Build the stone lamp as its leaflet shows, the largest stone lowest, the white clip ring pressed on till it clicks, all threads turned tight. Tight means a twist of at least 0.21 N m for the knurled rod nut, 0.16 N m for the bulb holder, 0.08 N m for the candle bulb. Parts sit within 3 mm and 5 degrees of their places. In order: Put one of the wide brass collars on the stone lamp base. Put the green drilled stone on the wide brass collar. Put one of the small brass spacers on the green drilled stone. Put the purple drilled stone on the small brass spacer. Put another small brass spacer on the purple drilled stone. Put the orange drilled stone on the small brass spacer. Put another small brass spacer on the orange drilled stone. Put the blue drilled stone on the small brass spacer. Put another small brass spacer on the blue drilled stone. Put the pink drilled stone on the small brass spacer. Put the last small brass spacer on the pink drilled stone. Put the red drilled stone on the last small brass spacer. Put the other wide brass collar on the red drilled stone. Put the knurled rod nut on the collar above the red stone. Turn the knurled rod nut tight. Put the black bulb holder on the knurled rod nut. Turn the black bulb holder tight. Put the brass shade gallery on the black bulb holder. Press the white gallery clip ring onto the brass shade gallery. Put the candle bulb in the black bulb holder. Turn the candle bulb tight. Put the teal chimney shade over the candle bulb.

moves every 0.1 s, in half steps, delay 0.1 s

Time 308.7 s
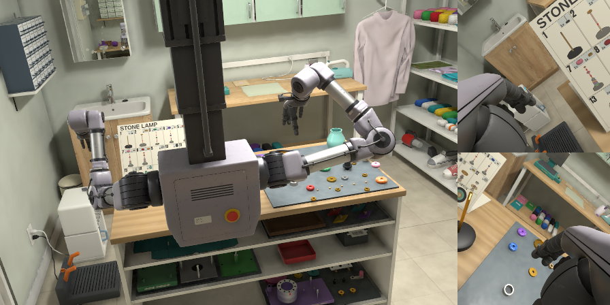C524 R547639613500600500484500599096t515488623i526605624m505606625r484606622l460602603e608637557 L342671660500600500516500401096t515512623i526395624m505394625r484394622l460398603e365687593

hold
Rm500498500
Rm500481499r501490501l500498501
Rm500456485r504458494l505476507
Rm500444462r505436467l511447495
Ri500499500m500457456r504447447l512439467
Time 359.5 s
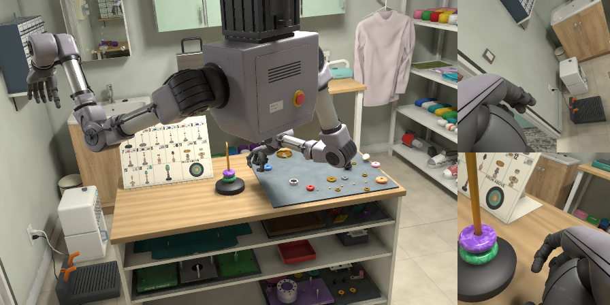C524 R515704656467593482461504592020t515522608i523571609m505544574r489540566l473537559e583652577 L341590590500600500562500421096t515512623i526395624m505394625r484394622l460398603e393606542

R599508462500562500500t500503499i500497499m500500498r500500498l500501499
R602508459500564500500t500499500i500499500m500500499r500500499l500501500
R598508459502562499500
R596508460502562499500t500501500i500497500m500500499l500500499
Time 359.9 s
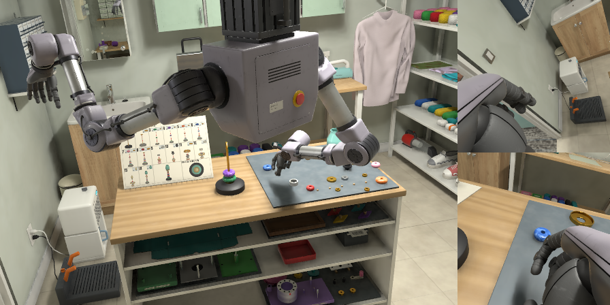C524 R536705648462592498506505600018t515523608i523569609m505544573r489540565l473538559e596643560 L341590590500600500562500421096t515512623i526395624m505394625r484394622l460398603e393606542

R600510460500564500500t500501500i500500501m500500501r500500501l500500501
R599510462500564500500t500502500i500498500l500499500
R601510461499564498500i500501500l500500501
R599508460499564498500i500501500
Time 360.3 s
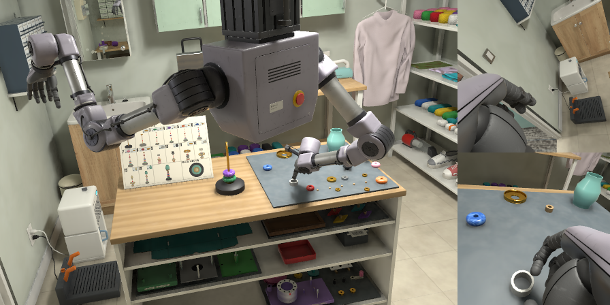C524 R557707641465592515550505587017t516524608i523567610m505544574r489540566l473537560e604633550 L341590590500600500562500421096t515512623i526395624m505394625r484394622l460398603e393606543

R597508461502564499500
R599508460502564499500
R597508461499562498500
R598508463499562498500
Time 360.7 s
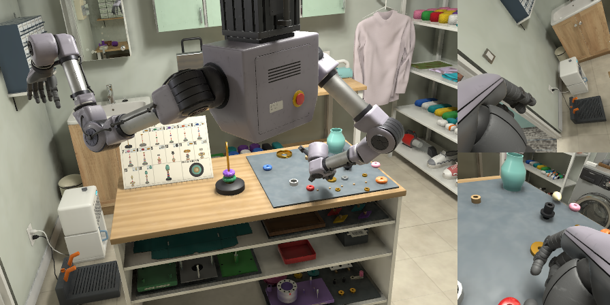C524 R578708633475592529583505556016t516525608i523569610m505544574r489540566l473538560e609626546 L341590590500600500562500421096t515512623i526395624m505394625r484394622l460398603e393606543

R588508466499556498500
R574506470499548498500
R556506478497538499500
R538504487497526499500
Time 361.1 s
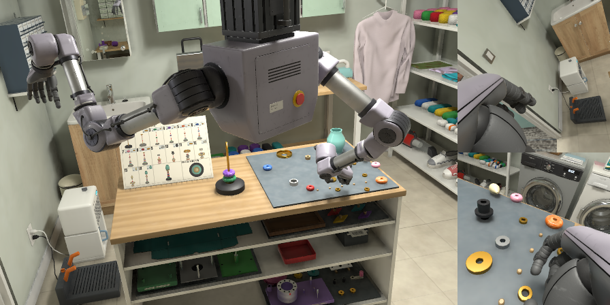C524 R596709627487592536598505521016t516525608i523569610m505544574r489540566l473538560e614621547 L341590590500600500562500421096t515512623i526395624m505394625r484394622l460398603e393606543

R519502493499512498500
R505502497499504498500
R499502498
hold
